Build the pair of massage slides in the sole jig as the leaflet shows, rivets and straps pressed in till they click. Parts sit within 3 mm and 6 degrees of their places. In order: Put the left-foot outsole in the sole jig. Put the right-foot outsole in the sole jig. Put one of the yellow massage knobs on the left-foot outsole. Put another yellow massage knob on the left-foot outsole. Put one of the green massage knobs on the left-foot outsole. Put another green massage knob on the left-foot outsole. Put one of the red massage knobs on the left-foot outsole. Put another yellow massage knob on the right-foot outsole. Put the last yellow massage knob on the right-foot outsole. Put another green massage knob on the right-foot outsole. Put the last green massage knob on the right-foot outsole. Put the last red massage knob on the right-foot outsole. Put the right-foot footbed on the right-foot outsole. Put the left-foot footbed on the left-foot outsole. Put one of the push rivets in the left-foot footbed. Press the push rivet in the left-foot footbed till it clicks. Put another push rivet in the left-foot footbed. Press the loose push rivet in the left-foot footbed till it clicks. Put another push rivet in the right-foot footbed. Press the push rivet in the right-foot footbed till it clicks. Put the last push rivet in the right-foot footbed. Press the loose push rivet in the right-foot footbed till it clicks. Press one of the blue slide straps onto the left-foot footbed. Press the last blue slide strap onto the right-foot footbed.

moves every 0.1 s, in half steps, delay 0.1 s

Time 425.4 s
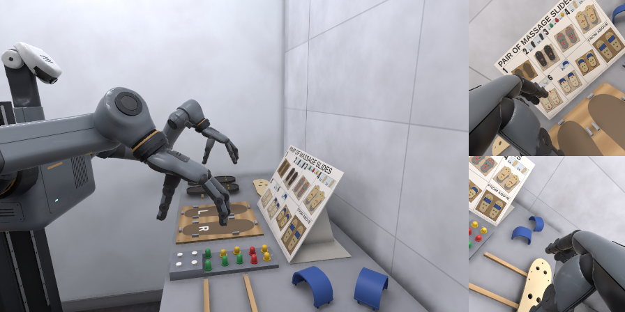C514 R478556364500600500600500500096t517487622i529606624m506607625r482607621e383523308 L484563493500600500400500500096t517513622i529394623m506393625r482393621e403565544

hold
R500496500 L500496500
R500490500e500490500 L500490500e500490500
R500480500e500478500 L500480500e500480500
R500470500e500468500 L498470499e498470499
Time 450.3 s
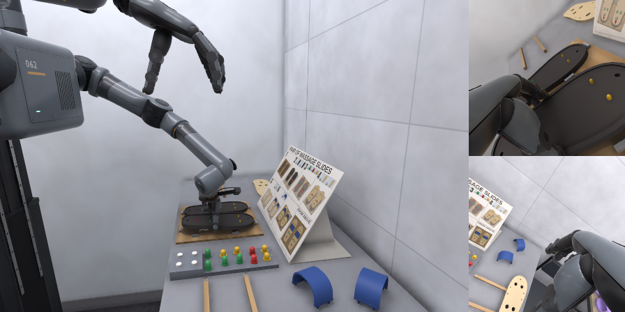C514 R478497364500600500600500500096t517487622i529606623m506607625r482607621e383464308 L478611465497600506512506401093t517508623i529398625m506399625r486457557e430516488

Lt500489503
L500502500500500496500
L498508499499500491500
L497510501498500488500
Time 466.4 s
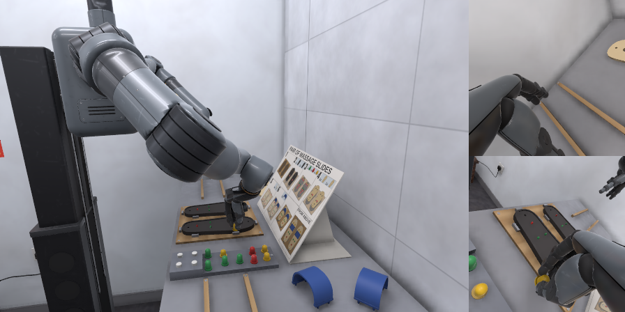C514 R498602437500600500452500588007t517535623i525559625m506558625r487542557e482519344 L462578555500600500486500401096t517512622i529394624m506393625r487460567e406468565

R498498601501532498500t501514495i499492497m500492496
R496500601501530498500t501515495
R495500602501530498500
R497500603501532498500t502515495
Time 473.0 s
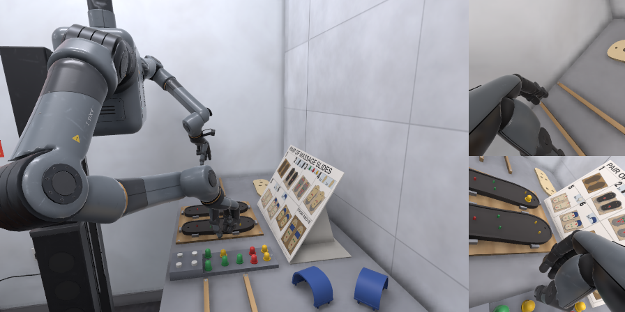C514 R488602427499600500558500581020t517529623i525565624m506565625r487540566e432529330 L462578555500600500486500401096t517512622i529394624m506393625r487460567e406468565

R499522487
hold
hold
hold
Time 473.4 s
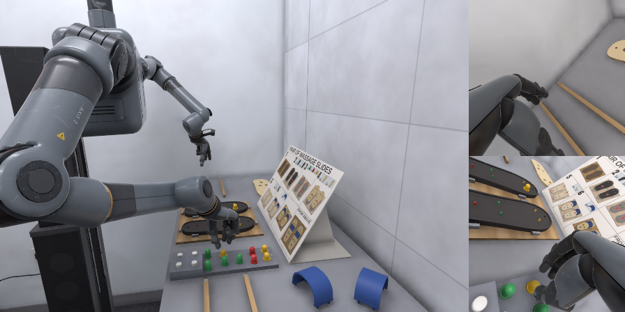C514 R487607420500600500562500578020t517529623i525565624m506565625r487540566e428529329 L462578555500600500486500401096t517512622i529394624m506393625r487460567e406468565

hold
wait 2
R499498502
hold
hold
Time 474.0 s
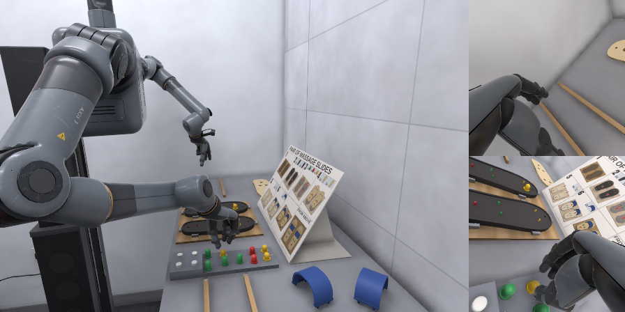C514 R487607420500600499562500579020t517529623i525565624m506565625r487540566e428529330 L462578555500600500486500401096t517512622i529394624m506393625r487460567e406468565

R498516499
R498532499
R498536499
R498530499
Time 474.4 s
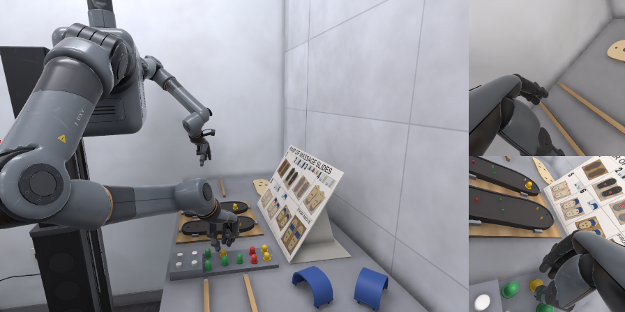C514 R487610420500600499562500578020t517529623i525565624m506565625r487540566e428530331 L462578555500600500486500401096t517512622i529394624m506393625r487460567e406468565

R500518500
hold
hold
hold
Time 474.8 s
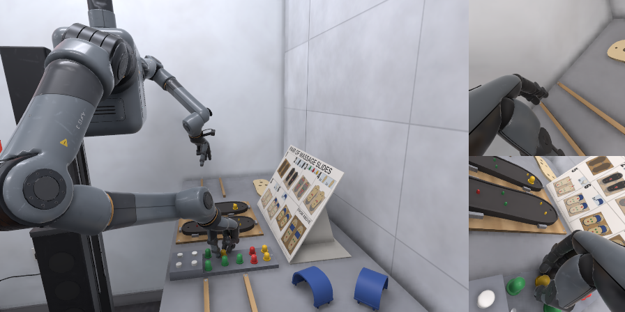C514 R487614420500600500562500578020t517529623i525565624m506565625r487540566e427532332 L462578555500600500486500401096t517512622i529394624m506393625r487460567e406468565

Rt500504500i500496500m500495500
hold
Rt500504500i500495500m500495500
Rt500504500i500495500m500495500
Rt500504500i500495500m500495500
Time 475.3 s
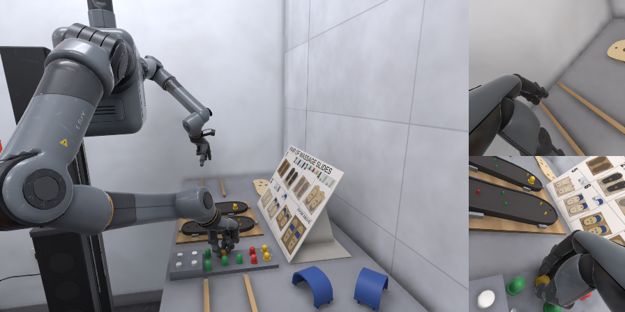C514 R487614420500600499562500578012t517533623i525561625m506560625r487540566e427532332 L462578555500600500486500401096t517512622i529394624m506393625r487460567e406468565

Rt500499500i500495500m500499500
Rt500504499i500499499m500498499
Rt501510496i500497498m500496497r500500498
Rt502515495i500496498m500494497r500500497
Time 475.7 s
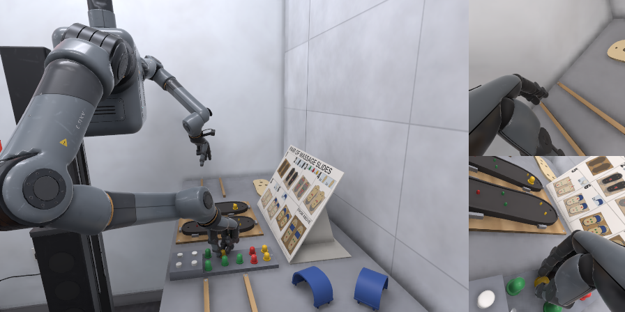C514 R487614420500600499562500578010t517532624i525558625m506558625r487540566e427532332 L462578555500600500486500401096t517512622i529394624m506393625r487460567e406468565

Ri500494498
Rm500494497r500500497
Ri499493498m500493497r500500497
hold
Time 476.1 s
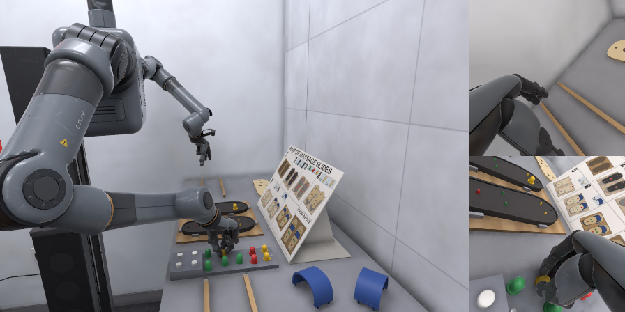C514 R487614420500600499562500578007t517535623i525558624m506558624r487541563e427532332 L462578555500600500486500401096t517512622i529394624m506393625r487460567e406468565

Rt500512496r500500497
Rt500513496
R499488502r500501497
R499466502t501513496
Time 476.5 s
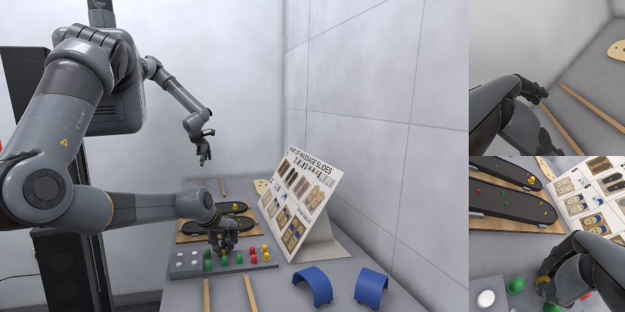C514 R487614420500600499562500578007t517535623i524558624m506558624r487541559e427532332 L462578555500600500486500401096t517512622i529394624m506393625r487460567e406468565

R500450515500498500500e522484485
R503442543500492500500r500501499e540498498
R507450569500488500500e550522521
R509470591499484502500e557542544
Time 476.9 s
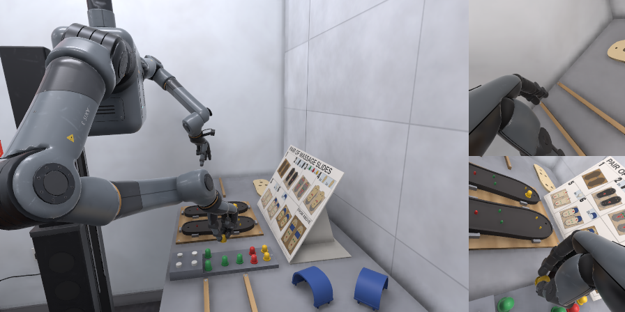C514 R487603426500600499559500581007t517535623i525558625m506558624r487542557e432530331 L462578555500600500486500401096t517512622i529394624m506393625r487460567e406468565

R510484602501482503500
R511494605502482501500
R509498606500482500500
R509498606500482500500
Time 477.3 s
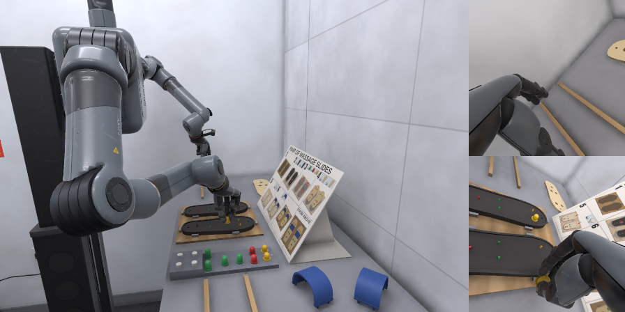C514 R490600446500600500549501587007t517535623i525558625m506558624r487542557e445540343 L462578555500600500486500401096t517512622i529394624m506393625r487460567e406468565

R509498604502482501500
R509498604502480501500
R509498604503480499500
R509498604503482499500
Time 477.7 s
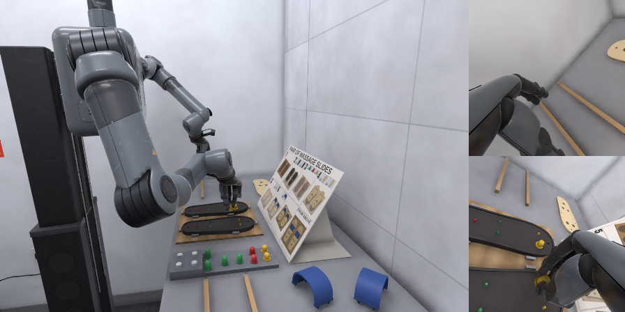C514 R493600472499600499534501594007t517535623i525558625m506558624r487542557e458546362 L462578555500600500486500401096t517512622i529394624m506393625r487460567e406468565

R509500604500482500500
R509502604500482500500
R507510599502484501500
R507524590502486501500
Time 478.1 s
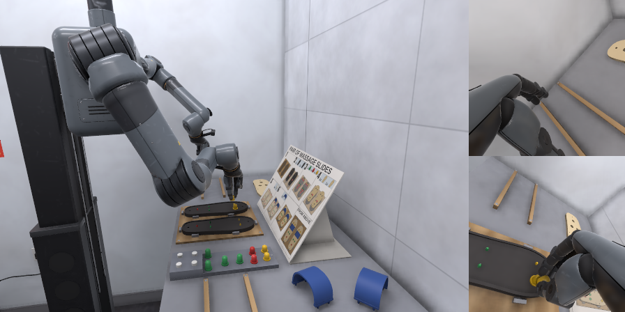C514 R495601492500600499522501597007t517535623i525558625m506558624r487542557e469546383 L462578555500600500486500401096t517512622i529394624m506393625r487460567e406468565

R506532566503488499500
R503536534
R502528510
hold
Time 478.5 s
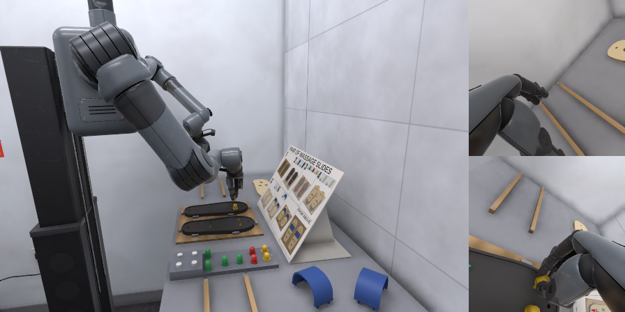C514 R496608507500600499514501599007t517535623i525558625m506558624r487542557e472543398 L462578555500600500486500401096t517512622i529394624m506393625r487460567e406468565

R499504497
hold
R500500500
R502502501
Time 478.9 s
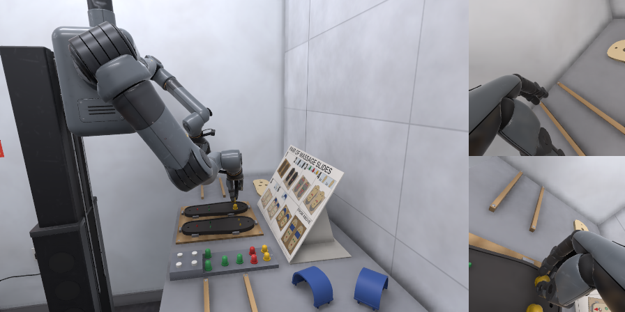C514 R496609507500600500514500599007t517535623i525558625m506558624r487542557e472543399 L462578555500600500486500401096t517512622i529394624m506393625r487460567e406468565

R502506501
R502510501t500513496i499492497r500501499
R501512498
R500510500
